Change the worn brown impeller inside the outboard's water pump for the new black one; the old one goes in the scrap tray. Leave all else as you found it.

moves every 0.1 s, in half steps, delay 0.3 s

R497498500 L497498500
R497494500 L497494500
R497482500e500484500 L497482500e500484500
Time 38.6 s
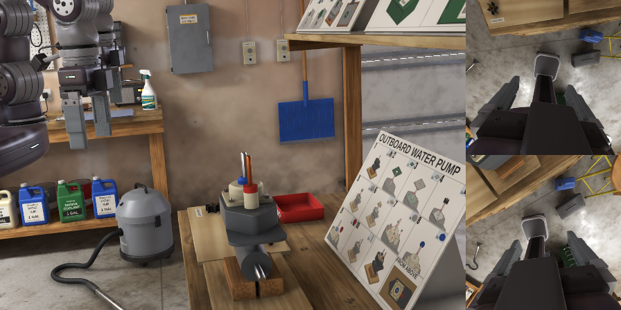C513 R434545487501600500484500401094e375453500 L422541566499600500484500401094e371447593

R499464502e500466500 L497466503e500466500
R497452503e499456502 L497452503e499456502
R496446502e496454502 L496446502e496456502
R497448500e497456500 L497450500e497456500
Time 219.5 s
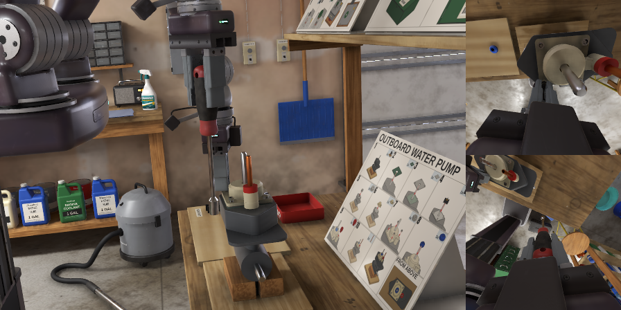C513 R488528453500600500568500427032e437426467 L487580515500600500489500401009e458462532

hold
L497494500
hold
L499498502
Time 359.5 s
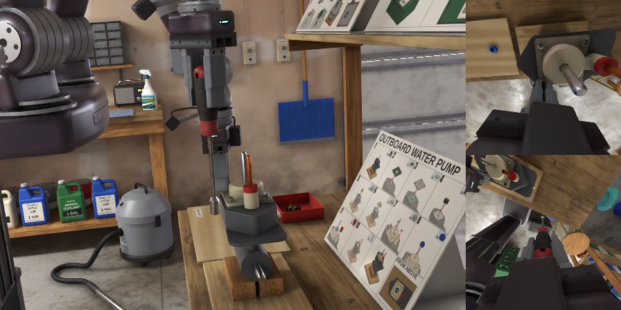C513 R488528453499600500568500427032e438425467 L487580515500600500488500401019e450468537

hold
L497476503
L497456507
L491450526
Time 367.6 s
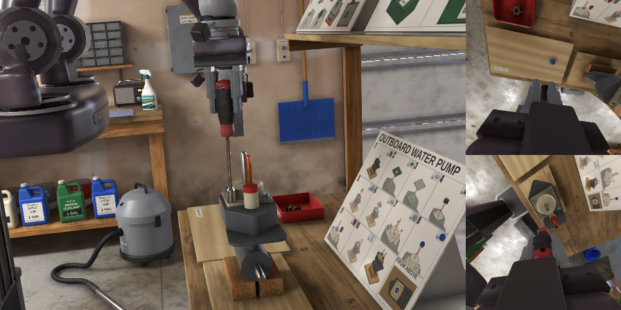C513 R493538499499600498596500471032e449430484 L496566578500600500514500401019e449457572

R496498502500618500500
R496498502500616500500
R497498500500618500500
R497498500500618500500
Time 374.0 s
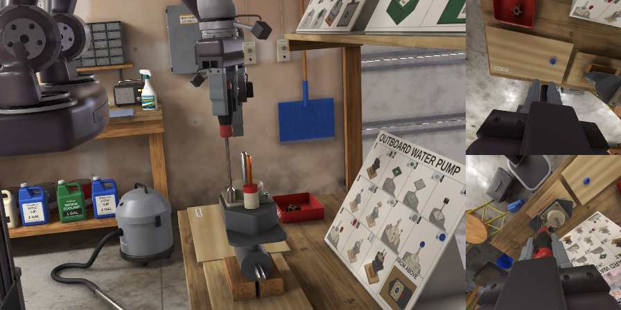C513 R493539498501600500550500587033e448430483 L496566578500600500514500401019e449457572

R497498500500614500500
R497498500498614499500
R497500500498614499500
R498500499500614500500
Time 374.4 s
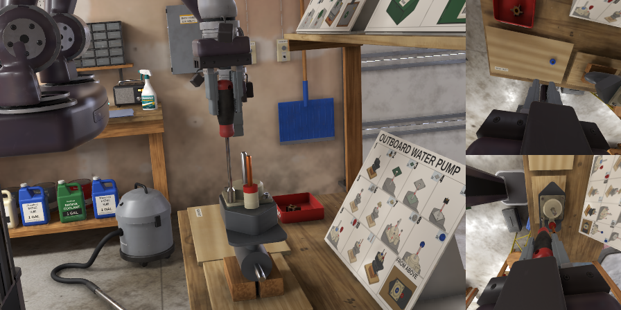C513 R493539498500600500598500521033e448430483 L496566578500600500514500401019e449457572

R498500499500614500500
R498500499500614500500
R496500499498614499500
R496500499498616499500
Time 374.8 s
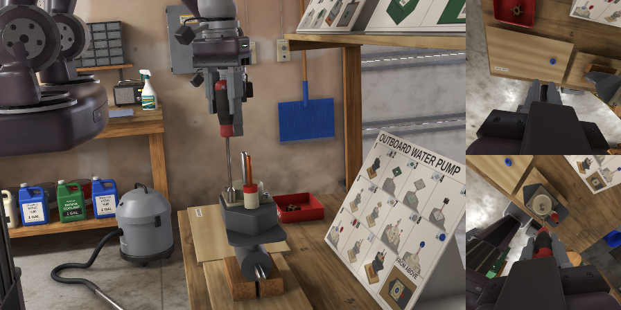C513 R493539499500600500581500441033e448430483 L495566578500600500514500401019e449457572

R498500499498614499500
R498500499500614500500
R497500497500616500500
R497500497498614499500
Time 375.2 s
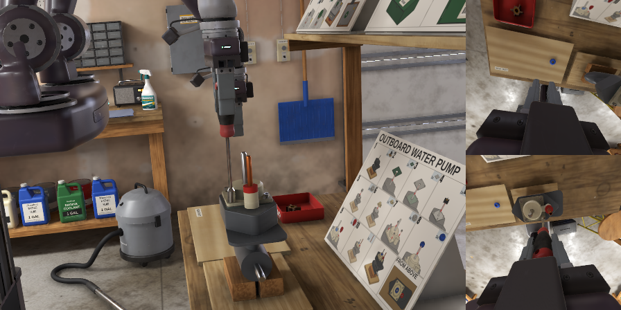C513 R493539499500600500510500401033e448430483 L495566578500600500514500401019e449457572

R497498497498614499500
R498498499498614499500
R498500499498614499500
R498498499498616499500
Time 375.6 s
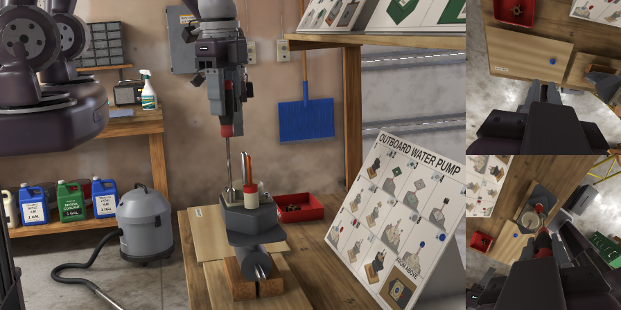C513 R493539499500600501433500426033e448431483 L496566578500600500514500401019e449457572

R497498497498614499500
R497498497498614499500
R497498497498614499500
R497498500498616499500
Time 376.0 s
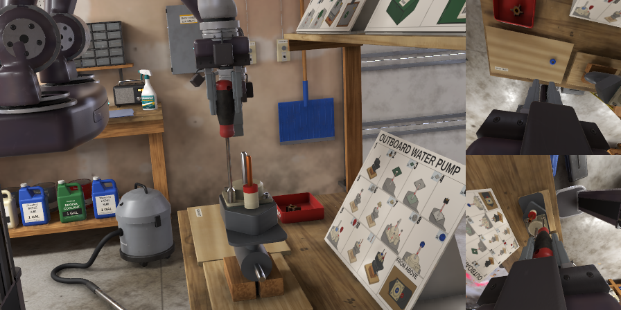C513 R493539499500600501400500501033e448431483 L495566578500600500514500401019e449457572

R497498500498606499500
R498498499500568500500
hold
hold
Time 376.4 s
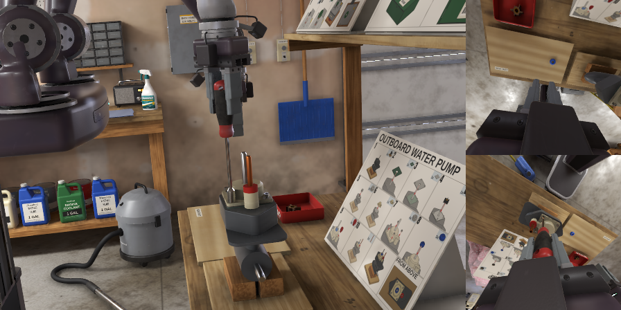C513 R493539499501600500434500575033e448430483 L495566578500600500514500401019e449457572

hold
R496498499500500500515
hold
hold
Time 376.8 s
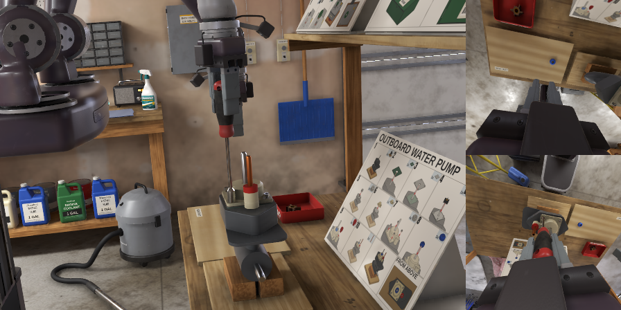C513 R493539498501600501450500587033e448431483 L496566578500600500514500401019e449457572

hold
R498500499500474500500
R498500499500426500500
R497500500500392500500
R497498500500382500500
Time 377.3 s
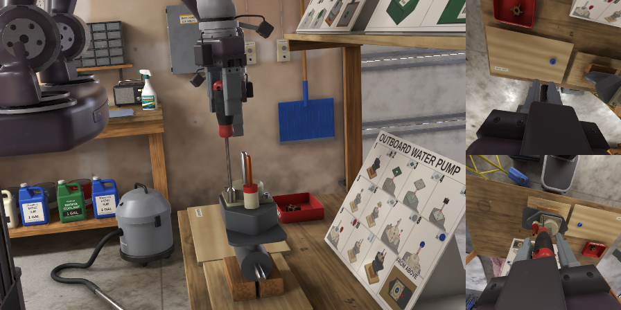C513 R493538498500600501450500587048e448430483 L495566578500600500514500401019e449457572

R497498500502380501500
R497498500502380501500
R498498499502378501500
R498498499500380500500
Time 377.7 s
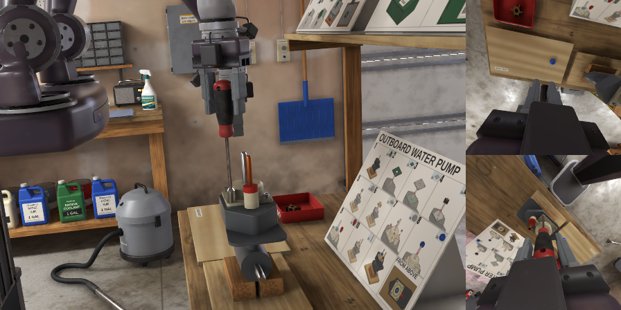C513 R493539498500600500407500536048e448431483 L496566578500600500514500401019e449457572

R498500499500380500500
R497500500502380501500
R496498499502380501500
R497498497502378501500
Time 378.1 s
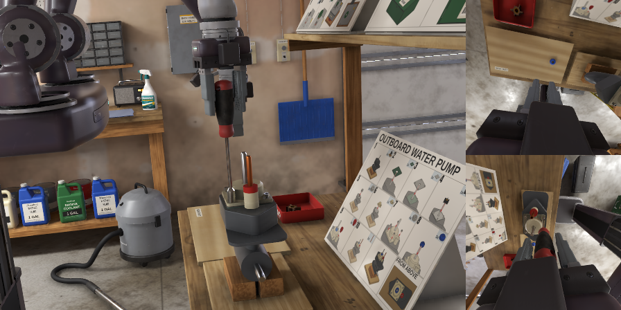C513 R493539498500600500412500452048e448431483 L496566578500600500514500401019e449457572

R498498499502382501500
R497498500500380500500
R497498500500380500500
R498500499500380500500
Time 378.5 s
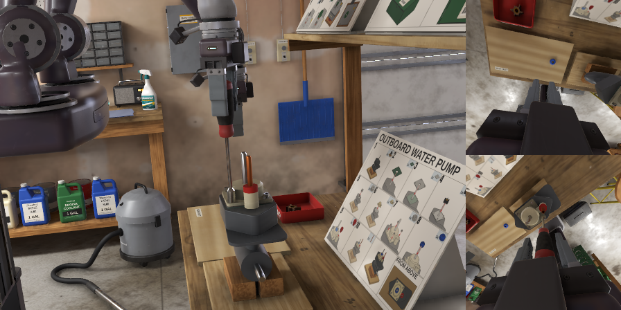C513 R493539498500600500482500402048e448431483 L496566578500600500514500401019e449457572

R498500499502378501500
R498498499502378501500
R498498499500380500500
R496498499500380500500
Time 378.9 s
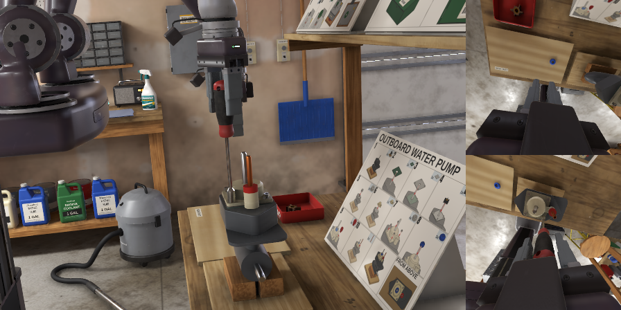C513 R493539499500600500564500423048e448431483 L495566578500600500514500401019e449457572

R496498499500380500500
R497498500502380501500
R498498499502380501500
R498498499500380500500
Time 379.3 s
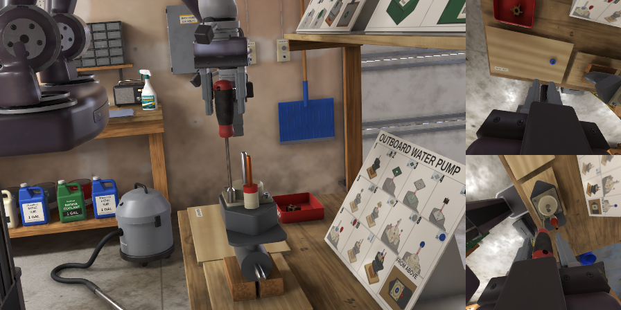C513 R493539498500600500600500500048e448431483 L496566578500600500514500401019e449457572

R498500499501404498460
R497500500501452498460
R497498500500488500466
hold
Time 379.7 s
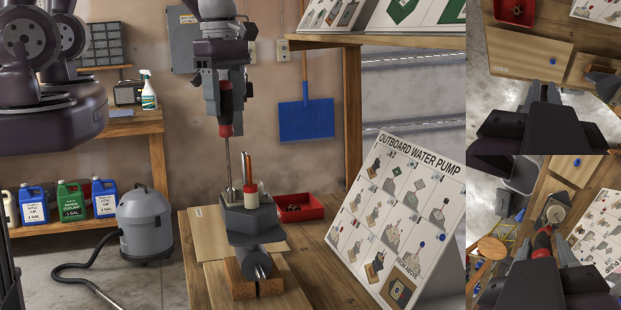C513 R493539498500600499563501577048e448431483 L496566578500600500514500401019e449457572

R498498499500528500500
R497498497500574500500
R497498497500608500500
R497498500498618499500
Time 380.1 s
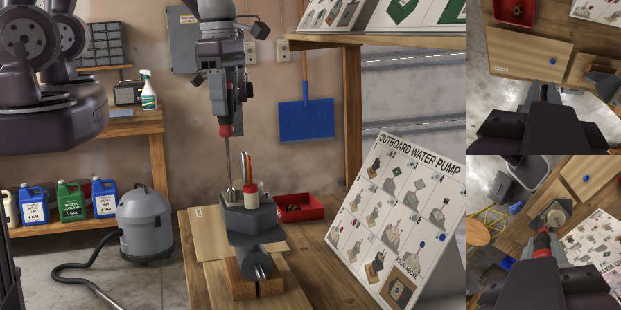C513 R493539499500600499546500589030e448431483 L495566578500600500514500401019e449457572

R497498500498620499500
R498498499498620499500
R498498499500620500500
R498498499500620500500
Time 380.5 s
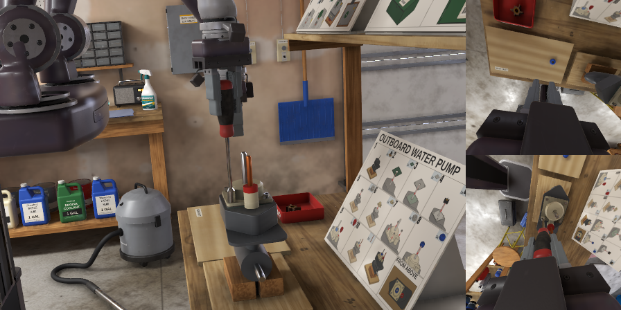C513 R493539498500600500591500541030e448431483 L495566578500600500514500401019e449457572

R497498497498620499500
R496498499498622499500
R497498500498622499500
R498498499498620499500
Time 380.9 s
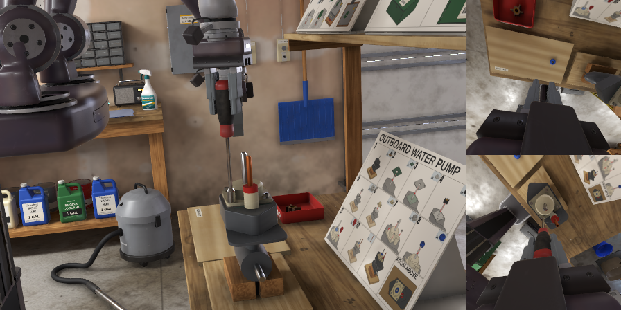C513 R493539499499600500590500457030e448431483 L496566578500600500514500401019e449457572

R498498499500622500500
R497498497500620500500
R497498497498620499500
R496498499498620499500
